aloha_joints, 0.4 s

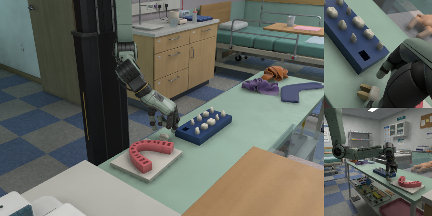R joints 38 1 99 35 -89 -63, 466 -139 54, -6 8 -99, 87 50 -1, 32, tips 19 21 149, 19 91 150, 8 52 89, -13 49 80. Torso joints 755. Camera 1185 -882 605, -64 65 -41, 71 70 0
[0.662, 0.009, 1.728, 0.618, -1.556, -1.100, 0.28, 0.019, 0.021, 0.149, 0.019, 0.091, 0.150, 0.008, 0.052, 0.089, -0.013, 0.049, 0.080, 0.755]

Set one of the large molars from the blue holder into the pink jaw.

[0.710, 0.154, 1.521, 0.703, -1.702, -1.025, 0.28, 0.019, 0.021, 0.149, 0.019, 0.091, 0.150, 0.008, 0.052, 0.089, -0.013, 0.048, 0.079, 0.755]
